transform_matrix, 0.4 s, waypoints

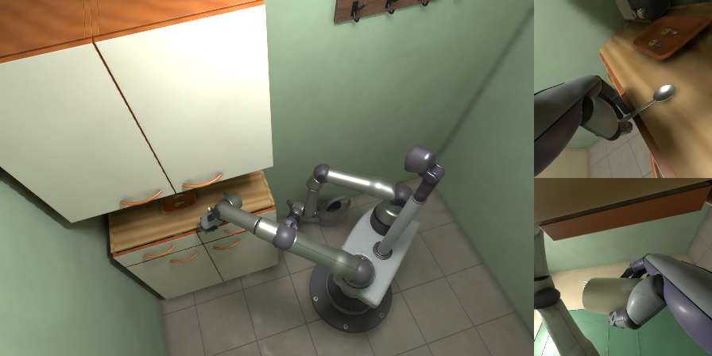R 377 191 834, -57 45 69, 36 89 -28, 64, tips 17 13 137, 26 94 138, 6 94 138, -15 88 134. L 679 385 909, 0 0 -100, -68 -74 0, 14, tips 16 -37 137, 24 -68 137, 6 -66 138, -11 -30 88. Camera 32 741 2414, 33 -41 -85, -82 -58 -4
right matrix: 0.738 0.362 -0.570 0.377 -0.092 0.890 0.446 0.191 0.669 -0.277 0.690 0.834; gripper: 0.064; thumb: 0.017 0.013 0.137; index: 0.026 0.094 0.138; middle: 0.006 0.094 0.138; ring: -0.015 0.088 0.134
left matrix: 0.737 -0.676 0.002 0.679 -0.676 -0.737 -0.003 0.385 0.003 0.001 -1.000 0.909; gripper: 0.014; thumb: 0.016 -0.037 0.137; index: 0.024 -0.068 0.137; middle: 0.006 -0.066 0.138; ring: -0.011 -0.030 0.088

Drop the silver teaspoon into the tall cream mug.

right matrix: 0.738 0.362 -0.570 0.376 -0.093 0.890 0.446 0.191 0.669 -0.276 0.691 0.835; gripper: 0.049; thumb: 0.019 0.034 0.134; index: 0.027 0.081 0.137; middle: 0.004 0.085 0.137; ring: -0.017 0.086 0.134
left gripper: 0.007; thumb: 0.017 -0.038 0.137; index: 0.024 -0.063 0.137; middle: 0.005 -0.064 0.139; ring: -0.011 -0.031 0.087
